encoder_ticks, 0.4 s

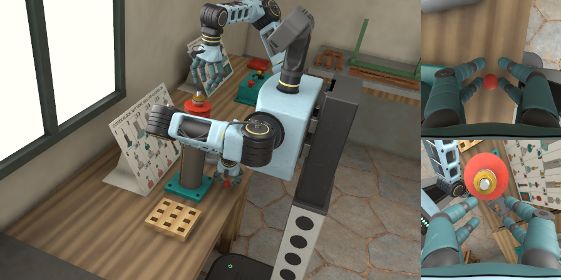R joints 139 30 -99 108 136 -91 99, 332 -55 429, 0 2 -100, 92 -39 -1, 38, tips 19 -27 131, 19 27 131, -19 27 131, -19 -27 131. L joints 87 1 -128 123 -141 46 -28, 209 -90 39, 5 -42 -91, -99 -11 0, 16, tips 19 18 130, 19 -14 128, -19 -19 131, -19 19 130. Torso joints 660. Base. Camera -81 1073 954, 26 -80 -53, -92 -37 11
3635,2387,918,3281,3590,1007,3177,38,19,-27,131,19,27,131,-19,27,131,-19,-27,131,3043,2058,593,3450,448,2569,1724,16,19,18,130,19,-14,128,-19,-19,131,-19,19,130,660,0,0,2048

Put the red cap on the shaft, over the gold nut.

3635,2589,800,3431,3493,1034,3259,38,18,-27,130,19,27,131,-19,28,130,-19,-28,130,3206,2108,746,3532,723,2602,1699,0,19,-1,121,19,10,116,-19,14,113,-19,-14,113,659,0,0,2048
